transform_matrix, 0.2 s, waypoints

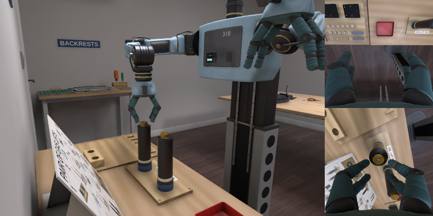R 426 -54 216, 0 0 -100, -93 36 0, 38, tips 19 -27 131, 19 27 131, -19 28 131, -19 -27 131. L 321 372 412, 0 0 -100, 0 -100 0, 112, tips 19 66 131, 19 -66 131, -19 -66 131, -19 66 131. Base. Camera 758 632 416, -50 -84 -21, -86 51 0
right matrix: -0.362 -0.932 -0.001 0.426 -0.932 0.362 -0.004 -0.054 0.004 -0.001 -1.000 0.216; gripper: 0.038; thumb: 0.019 -0.027 0.131; index: 0.019 0.027 0.131; middle: -0.019 0.028 0.131; ring: -0.019 -0.027 0.131
left matrix: 1.000 -0.001 -0.002 0.321 -0.001 -1.000 -0.001 0.372 -0.002 0.001 -1.000 0.412; gripper: 0.112; thumb: 0.019 0.066 0.131; index: 0.019 -0.066 0.131; middle: -0.019 -0.066 0.131; ring: -0.019 0.066 0.131
base: 0.000 0.000 0.000

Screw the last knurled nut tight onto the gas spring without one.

right matrix: 0.247 -0.969 0.000 0.415 -0.969 -0.247 -0.004 -0.054 0.004 0.001 -1.000 0.214; gripper: 0.037; middle: -0.019 0.027 0.131
left matrix: 1.000 -0.001 -0.002 0.321 -0.001 -1.000 -0.001 0.371 -0.002 0.001 -1.000 0.412
